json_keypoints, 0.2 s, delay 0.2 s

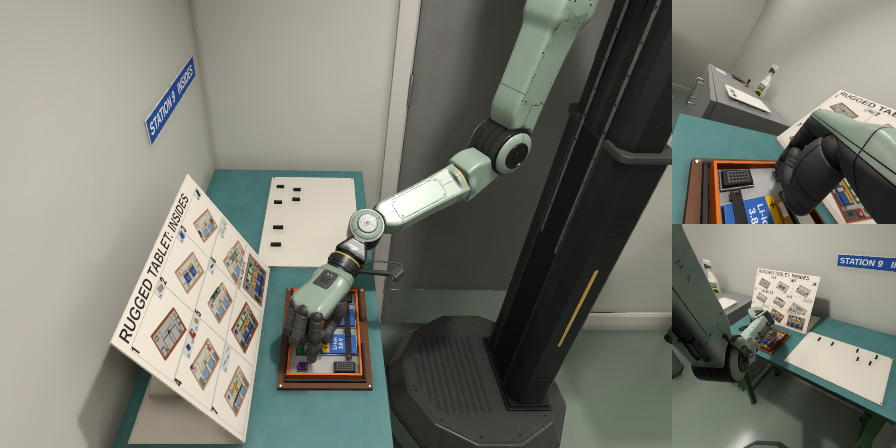R 538 363 37, 21 41 -89, 58 68 45, 0, tips 28 53 97, 23 58 149, 8 52 90, -14 48 80. Camera 526 906 761, -4 -79 -61, -100 3 3
{"arm": {"points": [512.3, 313.7, 143.6, 532.1, 356.4, 32.7, 543.7, 369.9, 41.8], "thumb": [27.6, 52.7, 96.5], "index": [23.1, 57.6, 148.9], "middle": [7.7, 52.5, 89.8], "ring": [-13.5, 48.1, 80.2]}}

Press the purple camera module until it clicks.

{"arm": {"points": [527.6, 313.1, 131.1, 547.8, 355.6, 20.2, 559.4, 369.1, 29.3], "thumb": [28.0, 53.4, 96.9], "index": [22.9, 57.5, 149.3], "middle": [7.5, 51.9, 89.5], "ring": [-13.5, 48.1, 80.1]}}
